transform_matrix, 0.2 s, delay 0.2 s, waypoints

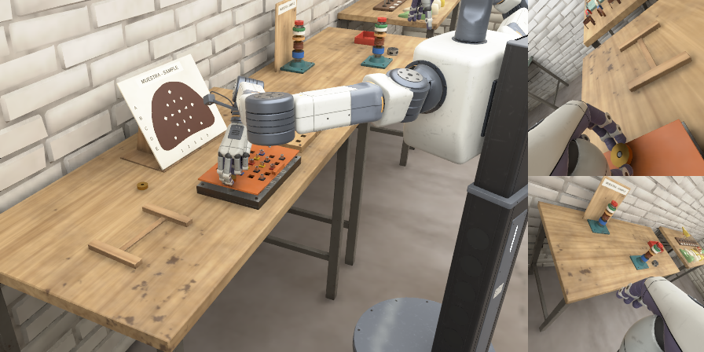R 398 -341 327, 0 0 -100, 88 -48 0, 96, tips 15 -12 123, 21 106 124, 4 106 125, -13 107 122, -28 104 102. L 376 484 65, 0 0 -100, 52 -86 0, 24, tips 16 -25 124, 24 -64 125, 6 -64 125, -10 -40 65, -21 -39 59. Base. Camera -548 1207 726, 64 -59 -49, -67 -74 0
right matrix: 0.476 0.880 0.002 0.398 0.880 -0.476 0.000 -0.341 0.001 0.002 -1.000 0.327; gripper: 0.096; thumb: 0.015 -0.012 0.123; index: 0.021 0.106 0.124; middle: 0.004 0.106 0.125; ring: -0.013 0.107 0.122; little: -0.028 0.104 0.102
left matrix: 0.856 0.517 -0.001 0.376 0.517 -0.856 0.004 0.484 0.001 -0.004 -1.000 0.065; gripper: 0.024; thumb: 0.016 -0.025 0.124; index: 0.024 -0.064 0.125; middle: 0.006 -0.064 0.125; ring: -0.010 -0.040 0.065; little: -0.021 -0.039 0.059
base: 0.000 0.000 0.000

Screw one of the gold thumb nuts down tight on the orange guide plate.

right matrix: 0.476 0.880 0.003 0.397 0.880 -0.476 0.000 -0.341 0.001 0.003 -1.000 0.328
left matrix: 0.925 -0.380 0.001 0.376 -0.379 -0.925 -0.006 0.484 0.003 0.005 -1.000 0.065; gripper: 0.009; thumb: 0.016 -0.039 0.121; index: 0.023 -0.056 0.123; middle: 0.006 -0.057 0.122; ring: -0.010 -0.040 0.061; little: -0.020 -0.040 0.055
